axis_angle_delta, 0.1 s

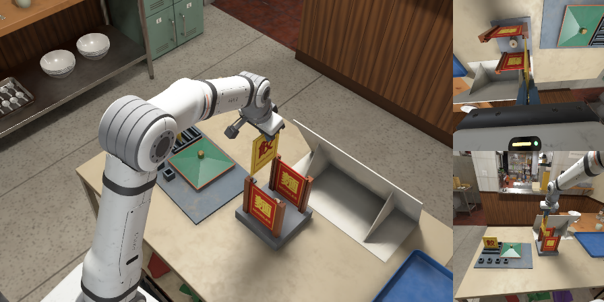R 636 3 331, 35 -5 -94, 15 99 0, 2. Base. Camera -85 -384 1207, 53 38 -76, 59 -81 1

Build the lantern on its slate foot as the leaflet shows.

position: 0.0 0.0 -0.6; gripper: 0.0
base: 0.0 0.0 0.0
